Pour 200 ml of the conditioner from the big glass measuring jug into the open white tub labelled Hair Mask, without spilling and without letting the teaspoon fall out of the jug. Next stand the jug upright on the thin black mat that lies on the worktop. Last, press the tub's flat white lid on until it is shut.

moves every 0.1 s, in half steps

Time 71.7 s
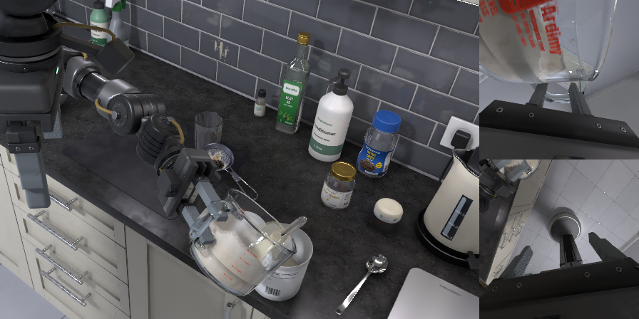C537 R456589354500600500517500402110e425506291 L505634377547510412535407508040e420622476

L499494499501500496540
L499494499500500497540
L497494500501500496540
L496496499501500496540
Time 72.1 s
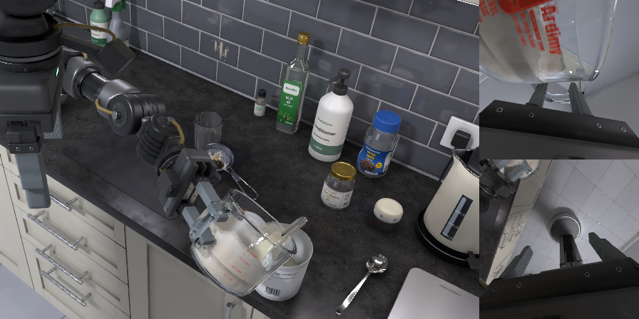C537 R457589354500600500517500402110e425506291 L505634377547510412535407508040e420622476

L497494500501500496540
L499494499500500497540
L499494499500500497540
L499496499500500497540
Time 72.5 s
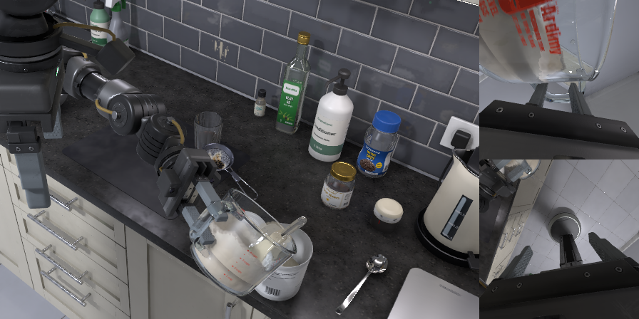C537 R456589354500600500517500402110e425506291 L505634377547510412535407508040e420622476

L497496500501500496540
L497494500501500496540
L497494500501500496540
L499494499501500496540
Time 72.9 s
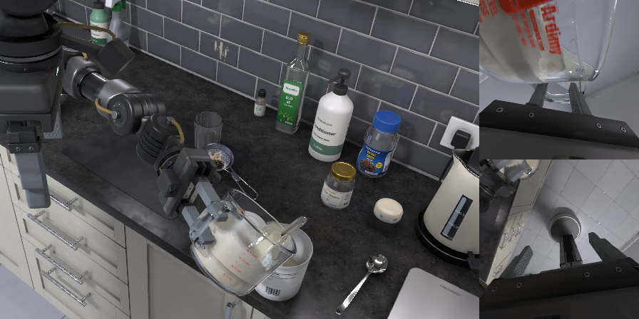C537 R456589354500600500517500402110e425506291 L505634377547510412535407508040e420622476

L499494499500500497540
L497494497500500497540
L499496499501500496540
L497494500501500496540
